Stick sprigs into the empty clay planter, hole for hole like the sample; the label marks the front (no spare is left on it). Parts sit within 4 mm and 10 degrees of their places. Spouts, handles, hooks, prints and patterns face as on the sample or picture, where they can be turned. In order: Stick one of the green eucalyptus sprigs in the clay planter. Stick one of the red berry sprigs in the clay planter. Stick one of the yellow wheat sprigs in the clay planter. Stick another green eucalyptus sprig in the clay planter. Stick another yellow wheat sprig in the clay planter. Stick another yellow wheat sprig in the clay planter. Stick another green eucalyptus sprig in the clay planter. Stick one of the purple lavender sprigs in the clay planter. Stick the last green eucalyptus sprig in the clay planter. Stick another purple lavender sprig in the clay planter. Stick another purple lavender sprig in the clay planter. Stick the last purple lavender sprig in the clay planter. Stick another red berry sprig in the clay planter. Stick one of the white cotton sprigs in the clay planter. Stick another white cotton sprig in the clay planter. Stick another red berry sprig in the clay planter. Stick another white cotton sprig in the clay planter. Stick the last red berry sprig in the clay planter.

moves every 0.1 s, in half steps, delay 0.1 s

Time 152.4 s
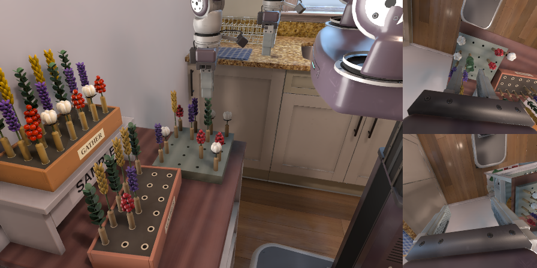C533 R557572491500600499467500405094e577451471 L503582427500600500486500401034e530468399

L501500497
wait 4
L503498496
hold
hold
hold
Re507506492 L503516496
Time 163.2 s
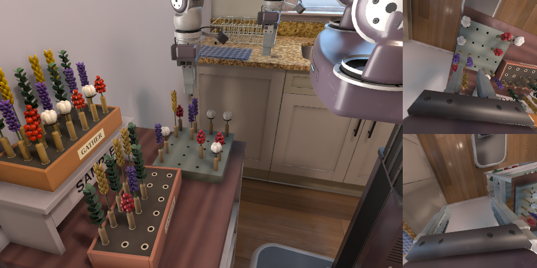C533 R557572491500600499467500405094e578451470 L490581430500600500486500401034e525472399

hold
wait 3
L500498496
hold
hold
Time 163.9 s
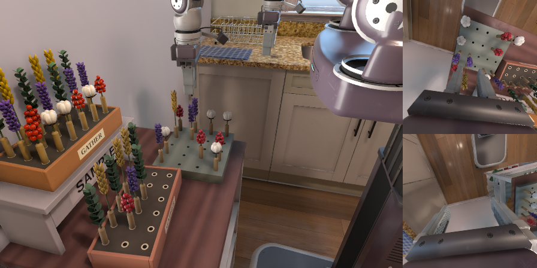C533 R557572491500600499467500405094e578451470 L490581430500600500486500401034e525472399

hold
L503516496
L500536496
L500552496
L501558497
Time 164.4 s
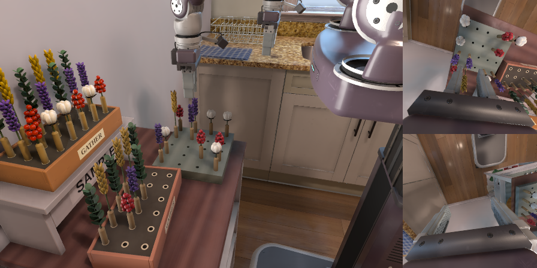C533 R557572491500600499467500405094e578451470 L490585430500600500486500401034e524475400

L502550499
L502534499
L503518496
L503506496
